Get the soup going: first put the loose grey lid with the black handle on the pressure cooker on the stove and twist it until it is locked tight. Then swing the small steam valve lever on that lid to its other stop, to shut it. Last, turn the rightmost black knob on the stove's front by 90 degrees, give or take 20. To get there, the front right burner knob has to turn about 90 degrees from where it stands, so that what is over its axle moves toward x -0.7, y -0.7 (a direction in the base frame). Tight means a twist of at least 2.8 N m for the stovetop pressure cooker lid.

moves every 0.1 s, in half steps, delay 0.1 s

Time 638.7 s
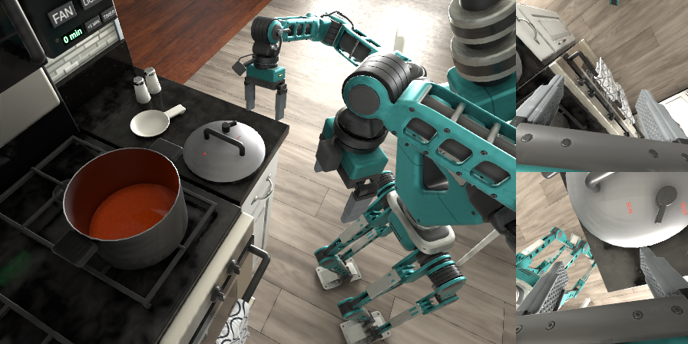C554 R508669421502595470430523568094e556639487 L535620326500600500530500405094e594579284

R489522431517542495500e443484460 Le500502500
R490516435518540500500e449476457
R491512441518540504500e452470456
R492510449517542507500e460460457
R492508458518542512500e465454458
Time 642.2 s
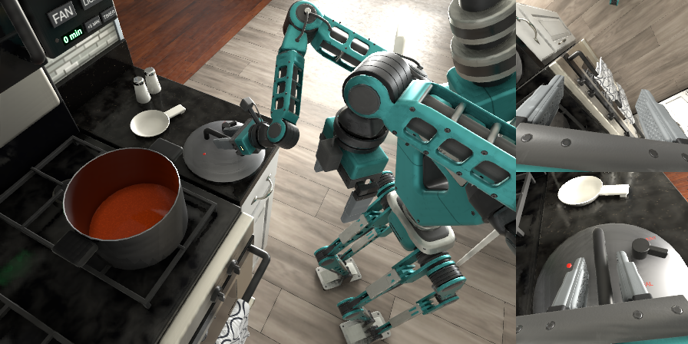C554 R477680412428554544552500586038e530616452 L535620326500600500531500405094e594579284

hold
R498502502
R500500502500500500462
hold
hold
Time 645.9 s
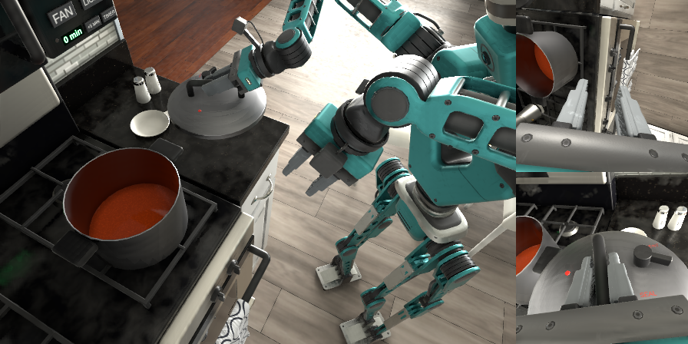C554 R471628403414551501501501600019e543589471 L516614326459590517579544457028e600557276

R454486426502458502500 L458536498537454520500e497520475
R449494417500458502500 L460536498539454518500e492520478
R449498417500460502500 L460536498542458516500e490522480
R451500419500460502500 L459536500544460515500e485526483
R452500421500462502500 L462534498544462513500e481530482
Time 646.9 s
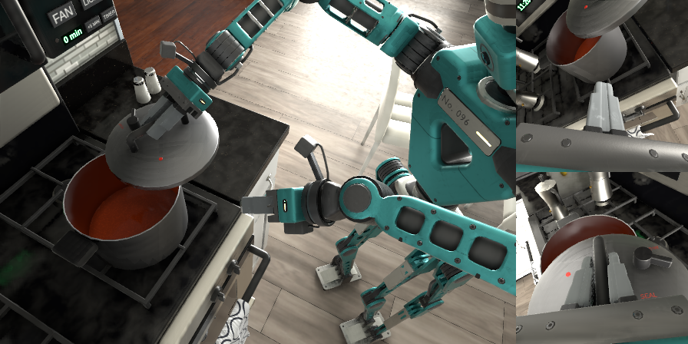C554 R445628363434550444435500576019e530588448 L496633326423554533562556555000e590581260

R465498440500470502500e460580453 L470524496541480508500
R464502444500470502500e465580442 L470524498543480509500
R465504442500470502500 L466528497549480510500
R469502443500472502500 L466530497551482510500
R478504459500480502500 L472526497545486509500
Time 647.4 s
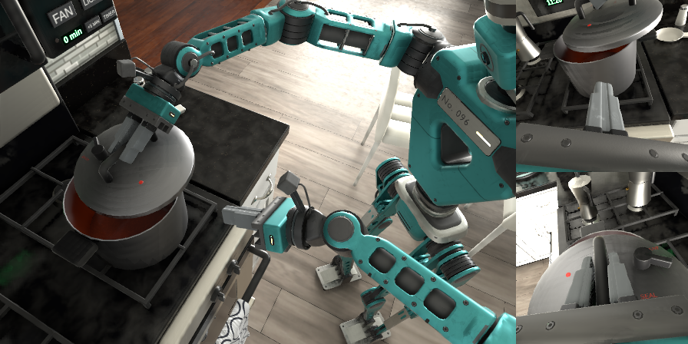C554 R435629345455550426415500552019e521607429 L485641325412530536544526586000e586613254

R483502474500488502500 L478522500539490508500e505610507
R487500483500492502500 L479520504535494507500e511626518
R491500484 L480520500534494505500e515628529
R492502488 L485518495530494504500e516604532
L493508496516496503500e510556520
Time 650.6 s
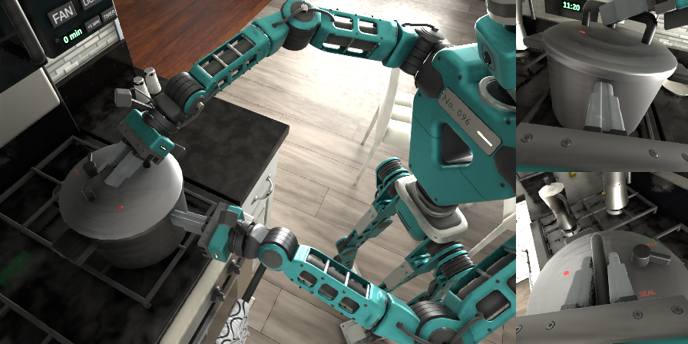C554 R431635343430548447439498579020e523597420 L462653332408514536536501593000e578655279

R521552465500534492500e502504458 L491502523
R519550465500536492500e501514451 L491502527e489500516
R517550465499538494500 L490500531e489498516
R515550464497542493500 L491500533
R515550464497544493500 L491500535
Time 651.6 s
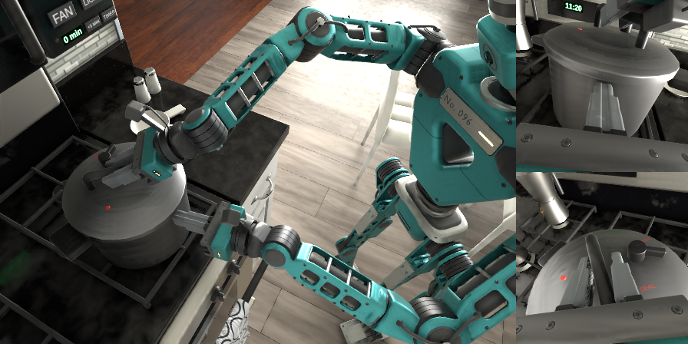C554 R431636345413549496495499600029e526597402 L462652332407514534535500594000e578657281

R516548469497530495500
hold
hold
R516546469498524498500 L490502539
R516546469498530498500
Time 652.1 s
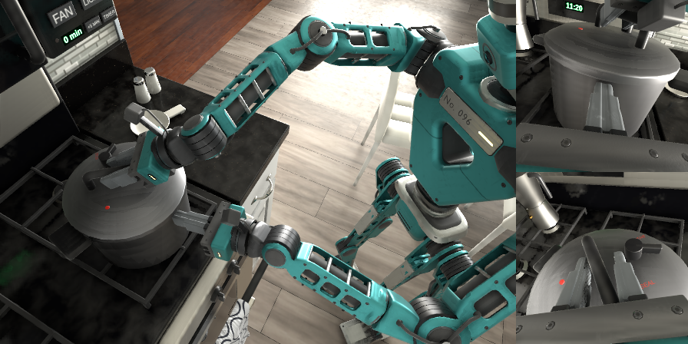C554 R431636346414550502502499600033e527598398 L462652332407514534534500594000e578657281

R516546471498532498500
R518544471496528499500 L493502537
R513532474496510499500 L494502529
R510520480498492500500 L498500522
R504508489498484502500 L500500510
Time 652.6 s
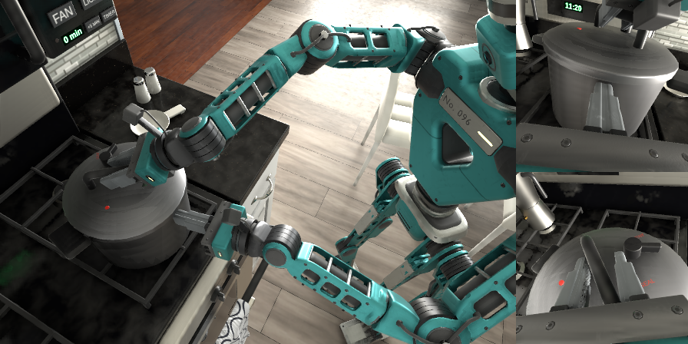C554 R432636346415552499498499600029e526597401 L463652332407514535535500594000e579657281

R499496496497484504513 L502498502
R496494499499496504500 L502498502
R495494503 L502500500500502500500
hold
hold
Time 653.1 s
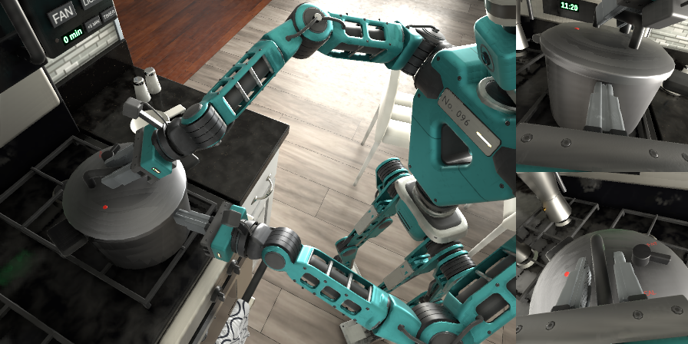C554 R432635345415551490489500599041e525595406 L463652332408514537538500593000e579656279

hold
R500500500
R506492501500498500500 L509498496
R512480502500494498500 L522496490500500500528
R521460506500490498500 L542496484
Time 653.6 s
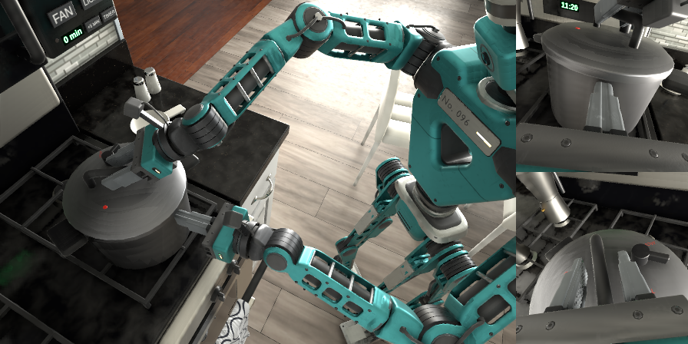C554 R433633345415551490488500599042e525593407 L465652331408514537538500593000e581657277

R527446507501484496500 L560498477
R524450511501478494500e506462550 L573508474502502502500
R515464515501474494500 L581520473501504504500e578538469
R506482524503470495500 L580538477501504504500e589550485
R498494528503466495500 L577552481503504507500e592552498
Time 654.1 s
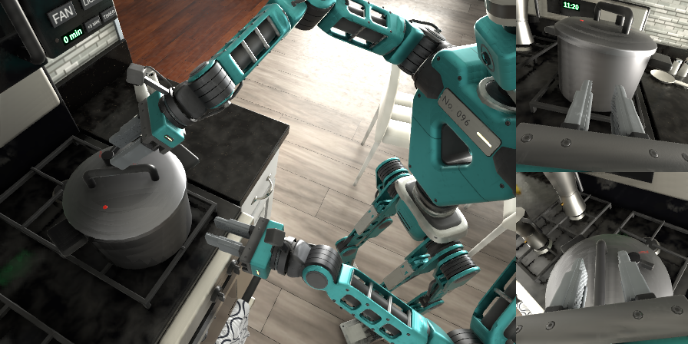C554 R438622349421555473467499594042e526586422 L485656324409512539540500592028e599666270

R492500529501466494500 L575564482505506507500e594544498
R492502529501466494494 L573570484505506507500e587526491
R494504531503466496500 L560574487503506507500e570510485
R493504533503464496500 L547578491503504507500
R493512535505464497500 L527586495503504505500
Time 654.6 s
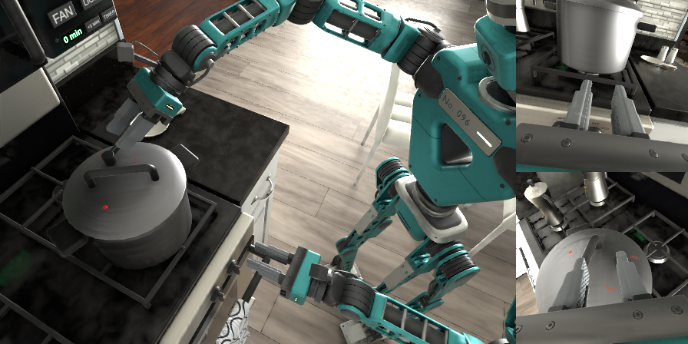C554 R436623358437560450438500579036e525593435 L503675320410504544544500590028e620672267

R493518537505466497500 L510592500501504504500
R491524537505468497500 L500594502501502504500
R493524537505470497500 L495594505502502502500
R497520528505476497500 L493586505502502502500
R499512516502484498500 L495572503
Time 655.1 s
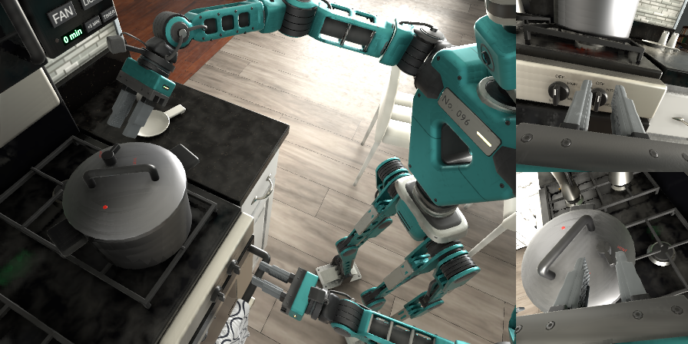C554 R434628367455564437419501558036e523603437 L504700321411500546546500589028e614671267

R499506506 L497550504500502500500e484510519
L498530502500502500500
R500500500 L498514500
hold
hold
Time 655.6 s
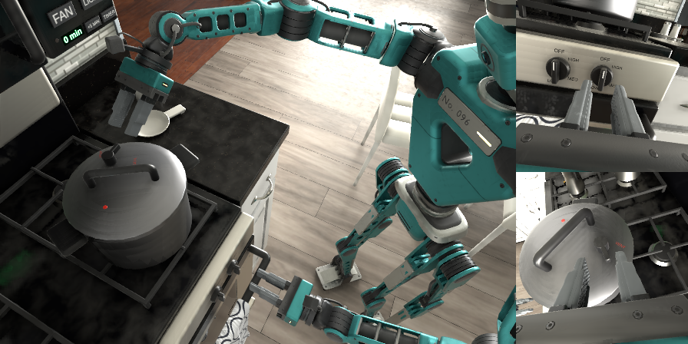C554 R434629368457564436417500556036e523603436 L503707321412500547547500588028e611672270

hold
hold
L500502500
R498502500 L500504500
L498502500
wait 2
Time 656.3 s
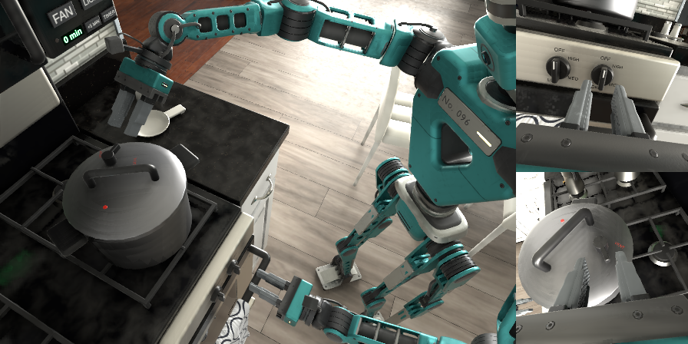C554 R434629368457564436417500556036e523603436 L503708321412500547547500588028e611672271

hold
R497506495502498500496
R494512491
R491520484500496500500
R487524481498496500500
R488524479500496500500
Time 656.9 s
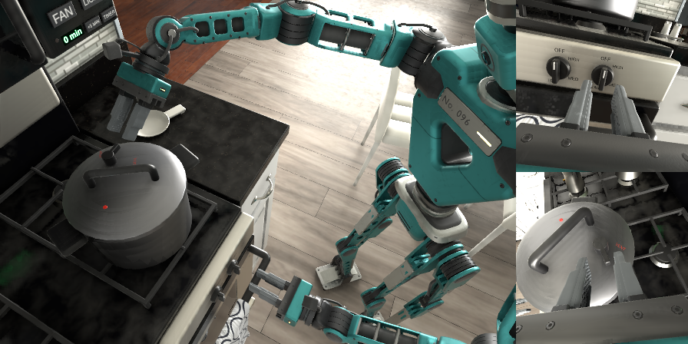C554 R433632366459564435416500554032e522606430 L503708321412500547547500588028e611672271

R487522481
R491514486
R494510491
hold
hold
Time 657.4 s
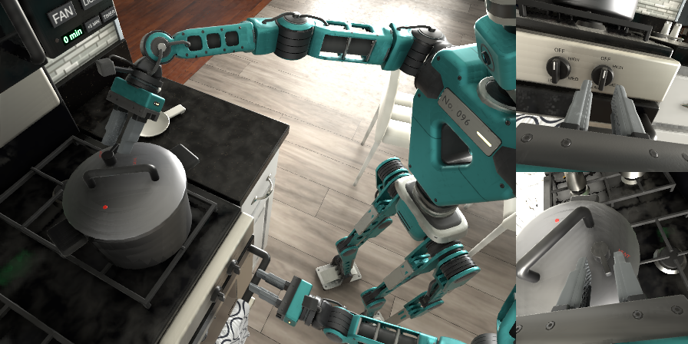C554 R430637362460564435415500553032e521608422 L503708321412500547547500588028e611672271

hold
R500498500500500500468
hold
hold
hold
hold
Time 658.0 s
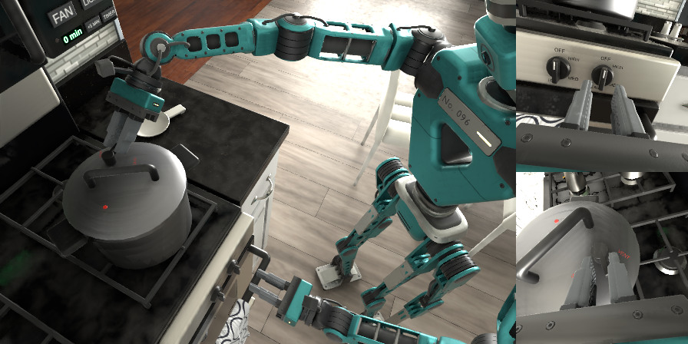C554 R429636362459564435415500553011e521608422 L503708321412500547547500588028e611672271

hold
L500502498
hold
R498500498500506500500
R499500496500514500500
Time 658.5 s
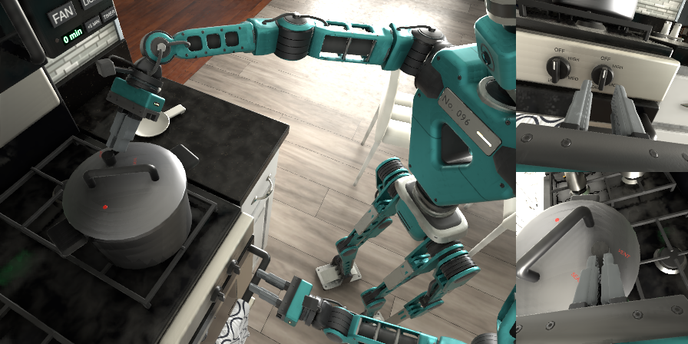C554 R430636362458565436416500555007e521608424 L503708321412500547547500588028e611672270

R499500496500524500500 L500500500
R501500494500532500500
R502500492500536500500
R504500493498538500500
R504502493498536500500
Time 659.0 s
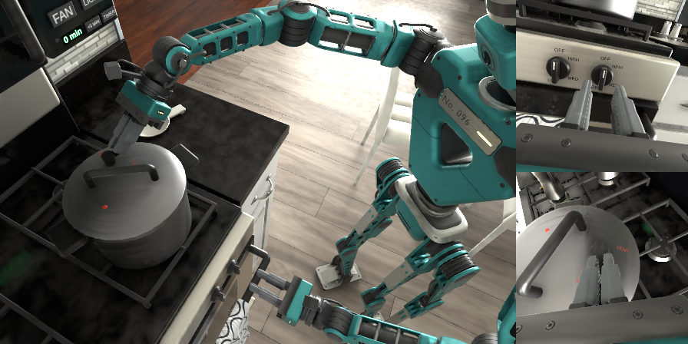C554 R431636361442565450434500575007e522601431 L503708321412500547547500588028e611672270

R504502493500536500500
R502502492500536500500
R502502492500536500500e507462465
R502502492500536500500
R502504492500536498500
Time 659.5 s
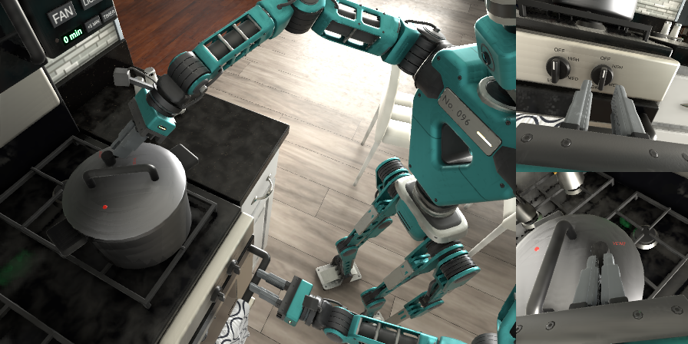C554 R432636360429564472463499593007e524591425 L503708321412500547547500588028e611672270

R500504492500536498500 L496500501500500500496
R500502492500538498500e503502452 L489502506
R499504494498534500500e500510457 L477502514e475498511
R499504494498526500500 L466502520e464498517
R499502496498518500518 L461502521500498500500e463500523
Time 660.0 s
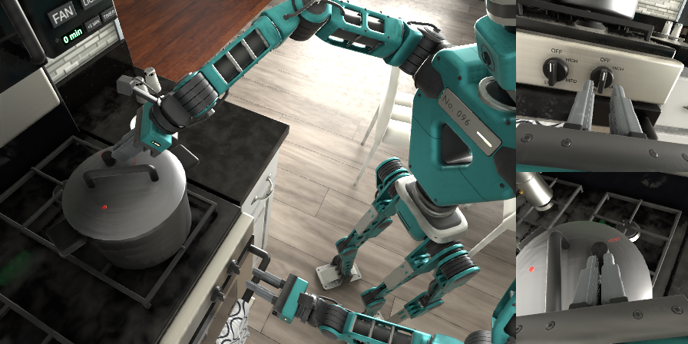C554 R433636358423564494491499600008e525591414 L498708324412500547547500588024e606672273

L464502517
R498500500 L473502513
R504492501 L482500509
R509476504500502500520 L491500506500500500476
R515464507500500500500
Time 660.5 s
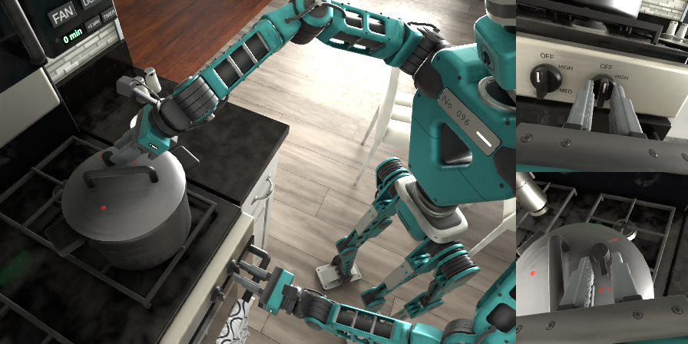C554 R433634358423564497495500600034e526590413 L492708327411500546546500589024e600672277

R527458509500494500500
R540462514500486498500
R551468518500480498500
R559478520500474500500
R564484519500470500500
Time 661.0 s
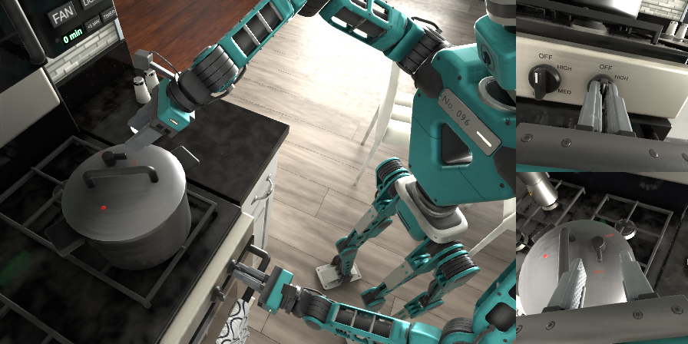C554 R445625362425564485481500598045e529580429 L492708328411500546546500589009e600672277

R564488519500470500500
R552490516500476500500
R535492511500484498500
R518496504500490498500
R506500501
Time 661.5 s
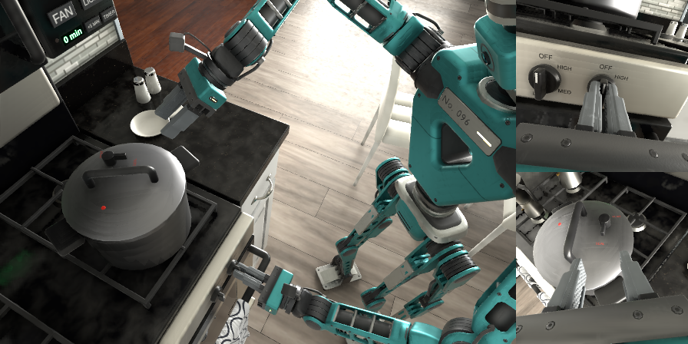C554 R457622366429564471462500593045e533579444 L492708328411500546546500589009e600672277

hold
hold
L498500498480500510500
L498500498457500522500
L498500498434500534500e502502500
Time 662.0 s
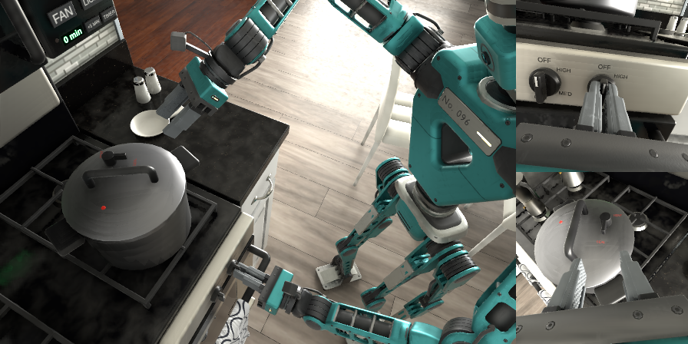C554 R457622366429564471462500592045e533579445 L492708328411500546546517587009e600673278

L498500498416500544500e498498498
L498500498404500550500e498498498
L498500498402500552500e498498498
L498500498402500552500e498498500
L499500496404500550500e498496498
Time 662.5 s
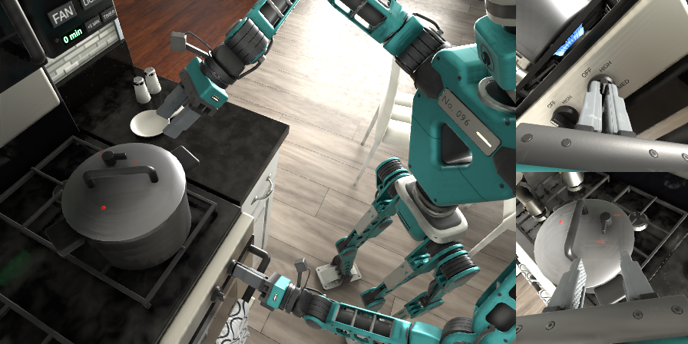C554 R457622366429564471462500592045e533579445 L492709328411500546520590538009e600673278

L499498496418500543500
L499498496438500533519
L499498496466500520500
L499498496486500507500
hold
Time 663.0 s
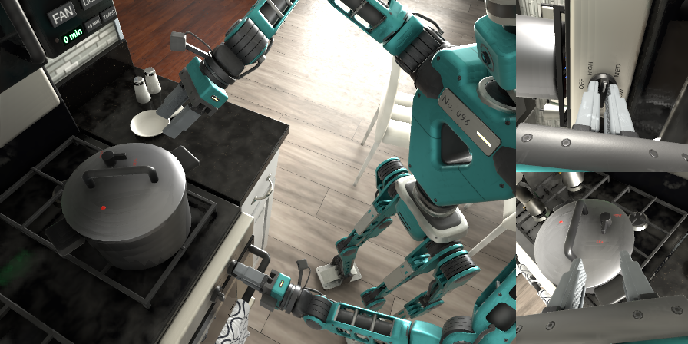C554 R457622366429564471462500592045e533579445 L492708327411500546496600493021e601674278

hold
hold
hold
L504500499
L513500494500502500518
L527500487
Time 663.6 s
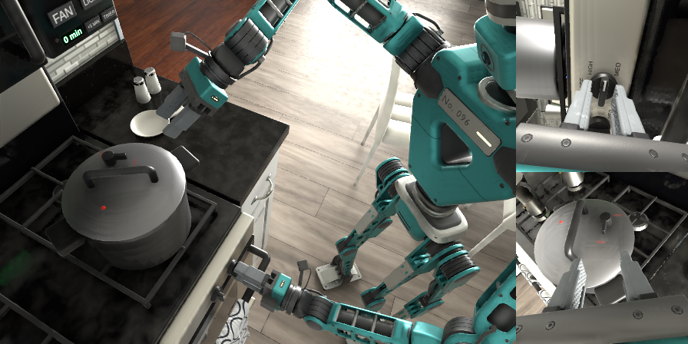C554 R457622366429564471462500592045e533579445 L493708327412500547496600492028e602673277

L537500479500500500500
L545500476
L545500476
L536500481
L523500488
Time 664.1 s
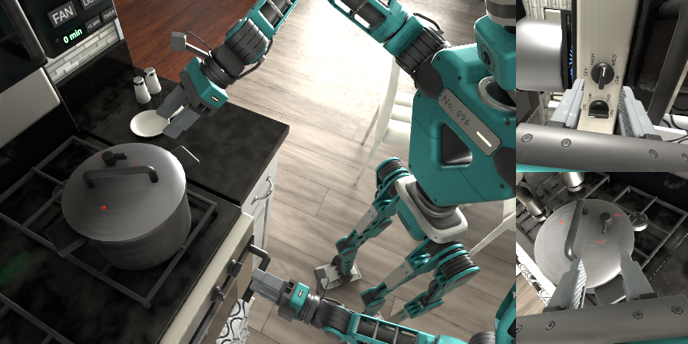C554 R457622366429564471462500592045e533579445 L504708321411500547496600492046e612673270

L511500494
hold
hold
hold
hold
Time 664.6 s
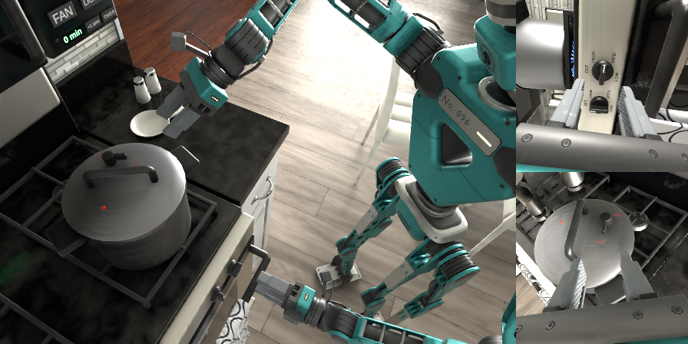C554 R457622366429564471462500592045e533579445 L506708320411500547496600492046e614673270

hold
hold
hold
hold
hold
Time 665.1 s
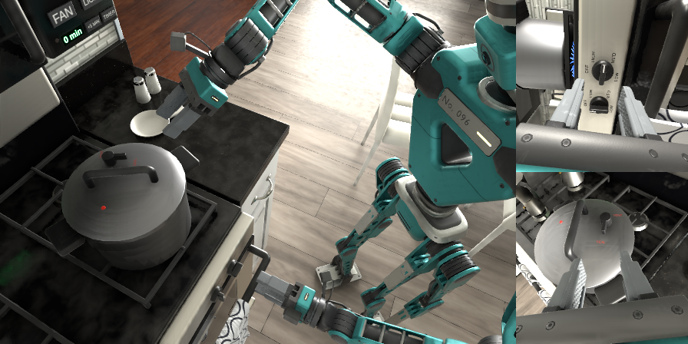C554 R457622366429564471462500592045e533579445 L505708320411500547496600492046e614673270

done
